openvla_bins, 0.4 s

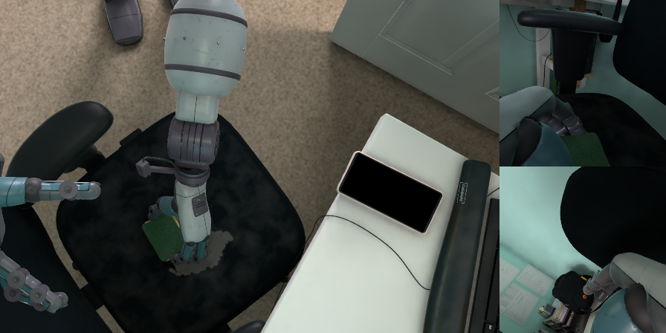R -224 96 693, 95 31 2, -31 95 -4, 119, tips 21 -14 152, 30 130 154, 6 130 155. L -170 143 1157, -53 39 76, -53 -85 6, 77, tips 22 -9 153, 30 -106 154, 6 -108 154. Camera 1678, 0 -7 -100

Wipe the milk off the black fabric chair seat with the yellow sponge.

128 128 128 128 128 128 255 128 128 128 128 128 128 128 128 128 136 137 127 128 128 128 133 128 128 128 128 128 128 128 128 128
